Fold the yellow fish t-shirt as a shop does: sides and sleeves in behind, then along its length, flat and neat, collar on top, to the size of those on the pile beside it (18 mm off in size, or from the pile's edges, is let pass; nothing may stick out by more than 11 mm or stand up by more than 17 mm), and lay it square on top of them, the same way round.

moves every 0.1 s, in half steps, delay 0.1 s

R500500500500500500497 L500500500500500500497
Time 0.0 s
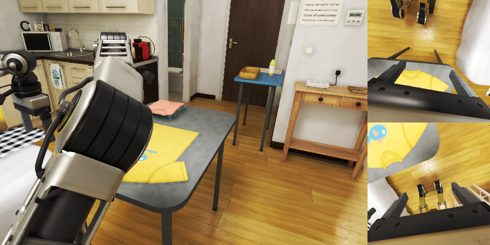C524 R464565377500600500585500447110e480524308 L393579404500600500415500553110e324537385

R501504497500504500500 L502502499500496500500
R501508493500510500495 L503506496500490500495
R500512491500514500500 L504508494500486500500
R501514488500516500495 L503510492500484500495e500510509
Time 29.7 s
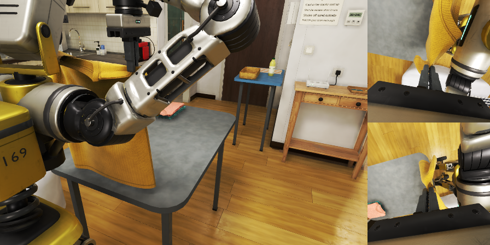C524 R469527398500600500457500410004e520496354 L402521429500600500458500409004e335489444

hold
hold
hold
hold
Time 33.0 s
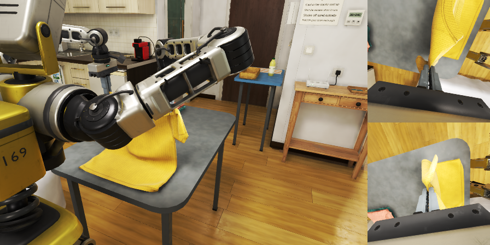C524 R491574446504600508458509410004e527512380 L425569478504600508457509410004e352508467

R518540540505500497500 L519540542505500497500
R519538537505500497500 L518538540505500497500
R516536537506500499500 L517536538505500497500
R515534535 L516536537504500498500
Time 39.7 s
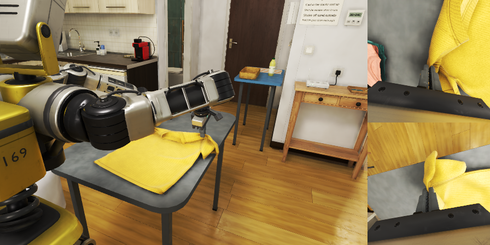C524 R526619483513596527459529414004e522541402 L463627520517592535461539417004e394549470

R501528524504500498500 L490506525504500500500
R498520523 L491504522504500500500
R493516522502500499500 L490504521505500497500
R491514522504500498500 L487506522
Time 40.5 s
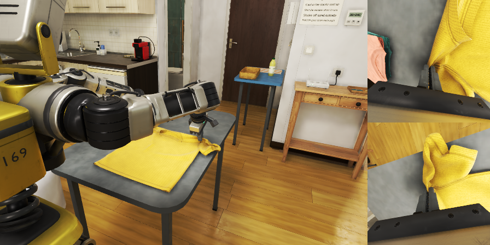C524 R523628494514594530460533415004e515548411 L458629531519590540462544419004e392553471

R486506521502500499500 L486502521504500498500
R483504520 L486502521
R484502517502500499500 L485500519503500501500
R486502516 L486500516
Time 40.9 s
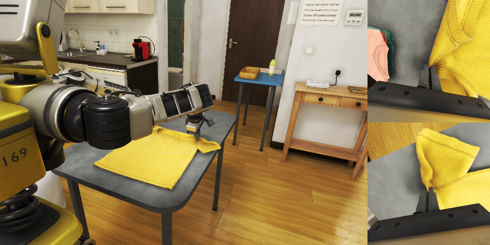C524 R520629498514594531460534415004e511550414 L455629535520589542462546420004e391554472

R487502514 L488500515502500499500
R493500508
R497500504 L497500504
hold
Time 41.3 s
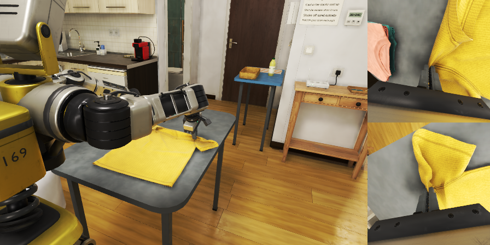C524 R518629500515594531460534415004e508551416 L453629537520588542462547420004e390554472

hold
R501498502500500500516 L501496502500500500516
R502496504500500500532 L504492503502500499532
R504494507 L505488504
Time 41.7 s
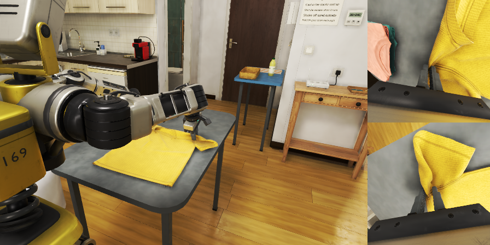C524 R518629501515594531460534415036e508551416 L454629537520588543463547420035e390554472

R505490509500500500508 L503488505500500500509
R505482511 L503484505
R505476513 L503480505
R503472510 L501476502
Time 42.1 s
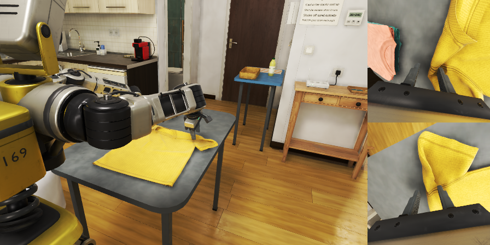C524 R519625503514594531460534415044e506551417 L454625539520588543463547420044e391553472

R501472502 L502472499
R501466497 L499466498
R500460496 L497462495
R497456495 L496456493
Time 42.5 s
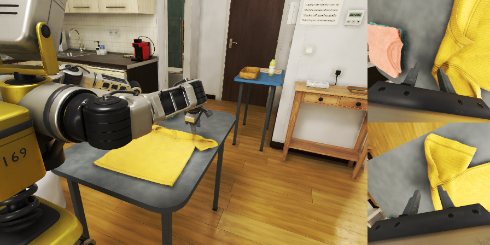C524 R519618503515594531460534415044e508546416 L454618538520588543463547420044e388547473

R496454493 L495454489
R494452488498500501500 L493452486e483454506
R491452482496500502500e513460486 L491450482
R489454474495500503500 L491450478
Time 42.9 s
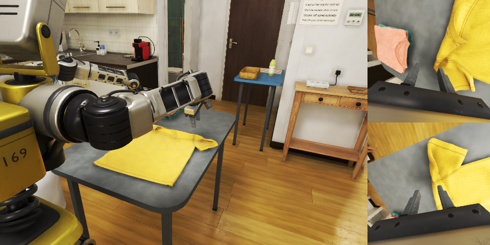C524 R517606500514594530460533415044e511539414 L452606534520588543463548420044e383538474

R485454467495500503500 L488452472
R483458462495500503500 L485454467
R481460458496500502500 L484454463
R479464455496500502500 L482458460
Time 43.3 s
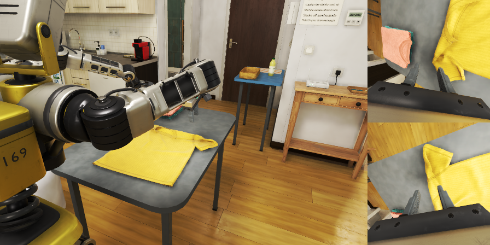C524 R514598492513595527459530414044e516530407 L450597528520588543463548420044e376528475

R478468453496500502500 L482464460
R479474455495500503500 L484470463
R481478458 L483474466
R482484464496500502500 L486480469
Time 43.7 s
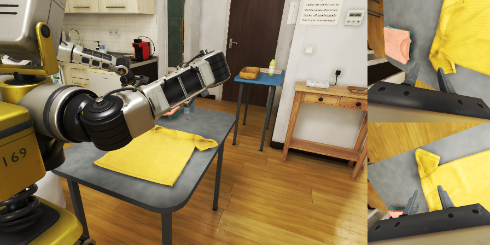C524 R509592482512596525459527413044e521524400 L446590520520588543463548420044e369521473

R485488471 L490484476
R492494484 L494492488
R499498494
L499502498
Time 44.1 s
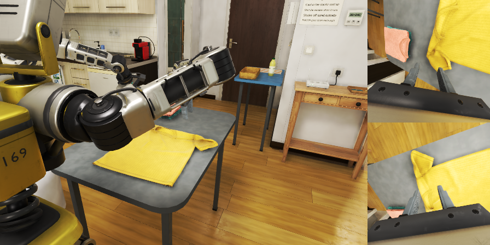C524 R507590478511596524459527413044e522523398 L444588517520588543463548420044e367519473

hold
hold
B495500500
B485500499
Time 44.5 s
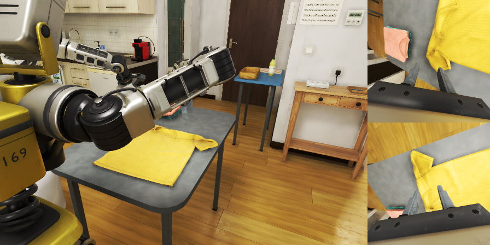C524 R507591478511597524459526413044e522523397 L444588516520588543463547420044e366519472

B474500497
B464500496
B455500496
B448500496
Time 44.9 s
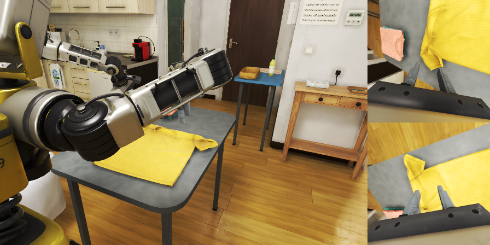C524 R502591464511597524458526413044e516523383 L439588502521588542462547421044e361519459

B442500495
B437501494
B434501494
B433500494
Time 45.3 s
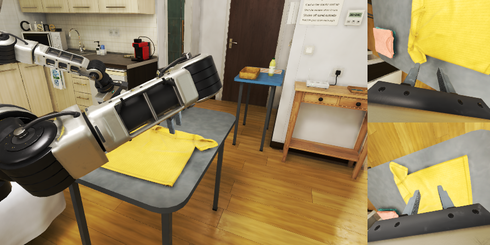C524 R492590438512596524456526414044e504523356 L430588477521588542460547421044e351519436

B434500494
B436500494
B439501494
B444501495
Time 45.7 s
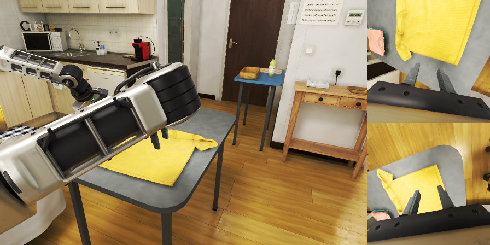C524 R481590410512596523455526415044e492523329 L420588451522588542459547422044e341519411

L501500502 B452500495
B460500496
B469500497
B479500498
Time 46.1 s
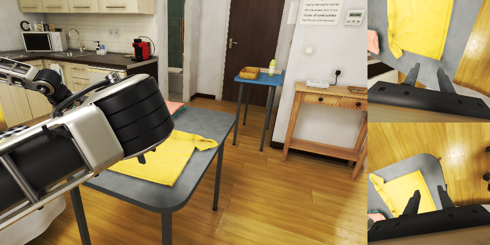C524 R474590393513596523454527415044e484523311 L413588434523588542458547423044e333519395

B490500499
B498500498
B503500493
B506500486
